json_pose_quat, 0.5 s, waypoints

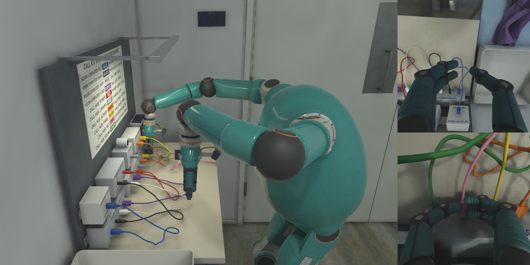R 610 -329 34, 6 1 -100, -7 100 0, 3, tips 0 -12 130, 12 8 131, -12 10 132. L 383 264 198, 4 0 -100, 0 100 0, 21, tips 0 20 145, 12 -18 146, -12 -18 147. Base. Camera 339 1010 682, 2 -93 -38, -100 -2 -1
{"right": {"position": [0.610, -0.329, 0.034], "rotation": [0.029, -0.036, 0.999, 0.002], "gripper": 0.003, "thumb": [0.000, -0.012, 0.130], "index": [0.012, 0.008, 0.131], "middle": [-0.012, 0.010, 0.132]}, "left": {"position": [0.383, 0.264, 0.198], "rotation": [0.019, -0.002, 1.000, 0.002], "gripper": 0.021, "thumb": [0.000, 0.020, 0.145], "index": [0.012, -0.018, 0.146], "middle": [-0.012, -0.018, 0.147]}, "base": [0.000, 0.000, 0.000]}

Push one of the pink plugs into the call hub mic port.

{"right": {"position": [0.619, -0.329, 0.036], "rotation": [0.031, -0.035, 0.999, 0.003], "gripper": 0.000, "thumb": [0.000, 0.010, 0.113], "index": [0.012, -0.010, 0.119], "middle": [-0.012, -0.010, 0.119]}, "left": {"position": [0.384, 0.264, 0.197], "rotation": [0.018, -0.002, 1.000, 0.002], "thumb": [0.000, 0.019, 0.146], "index": [0.012, -0.017, 0.146], "middle": [-0.012, -0.018, 0.146]}}
